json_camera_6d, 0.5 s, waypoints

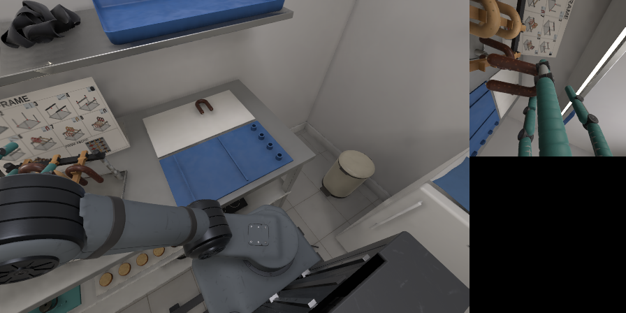R -482 17 437, -19 -57 80, -88 -25 -39, 74. Base. Camera 667, 0 -59 -81
{"arm": {"position": [-0.482, 0.017, 0.437], "rotation": [-0.427, 0.783, 0.452, -0.883, -0.255, -0.393], "gripper": 0.074}, "base": [0.000, 0.000, 0.000]}

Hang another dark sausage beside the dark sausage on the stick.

{"arm": {"position": [-0.477, 0.048, 0.484], "rotation": [-0.428, 0.793, 0.434, -0.883, -0.264, -0.389], "gripper": 0.070}, "base": [0.000, 0.000, 0.000]}
